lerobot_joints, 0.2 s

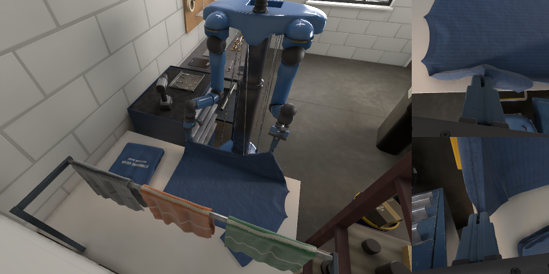R joints 14 -10 123 5 -95 78, 422 -281 915, 31 0 -95, 95 0 31, 2. L joints 11 -7 140 12 -101 164, 446 242 1038, 54 -10 -84, -18 -98 0, 3. Torso joints 736. Base. Camera 1221 168 1902, -63 -26 -74, -36 93 -2
{"right_j1.pos": 13.7, "right_j2.pos": -9.8, "right_j3.pos": 122.7, "right_j4.pos": 4.5, "right_j5.pos": -95.4, "right_j6.pos": 77.6, "right_grip.pos": 3, "left_j1.pos": 11.0, "left_j2.pos": -6.8, "left_j3.pos": 139.5, "left_j4.pos": 11.6, "left_j5.pos": -101.1, "left_j6.pos": 164.2, "left_grip.pos": 3, "t1.pos": 736.1, "forward.pos": 0.0, "left.pos": 0.0, "turn_left.pos": 0.0}

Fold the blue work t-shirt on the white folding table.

{"right_j1.pos": 13.7, "right_j2.pos": -9.8, "right_j3.pos": 122.8, "right_j4.pos": 4.5, "right_j5.pos": -95.3, "right_j6.pos": 77.6, "right_grip.pos": 3, "left_j1.pos": 10.9, "left_j2.pos": -6.8, "left_j3.pos": 139.5, "left_j4.pos": 11.6, "left_j5.pos": -101.1, "left_j6.pos": 164.2, "left_grip.pos": 3, "t1.pos": 736.0, "forward.pos": -0.4, "left.pos": 0.0, "turn_left.pos": 0.0}
